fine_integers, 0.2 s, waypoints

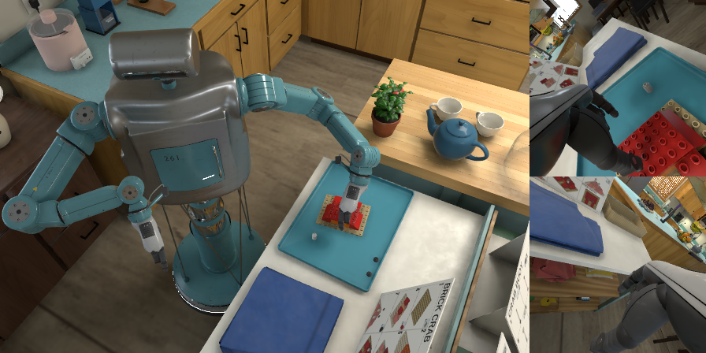R 352 -123 983, 0 0 -100, 99 16 0, 54, tips 15 0 124, 16 95 125, 6 43 74. L 288 464 885, 0 0 -100, -83 56 0, 47, tips 15 -5 125, 15 -91 125, 6 -44 74. Base. Camera 1050 115 2130, -62 8 -78, 19 98 -6
35184,-12258,98325,20382,23894,58,5430,1526,-34,12408,1562,9453,12503,615,4339,7437,28825,46431,88485,14749,-27732,3,4727,1496,-509,12496,1512,-9079,12535,613,-4392,7390,0,0,0

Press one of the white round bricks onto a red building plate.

35205,-12213,98290,20383,23896,52,5496,1530,-54,12405,1562,9502,12497,617,4343,7422,28830,46429,88436,14744,-27735,50,4953,1501,-325,12437,1517,-9075,12539,614,-4415,7407,3,0,3
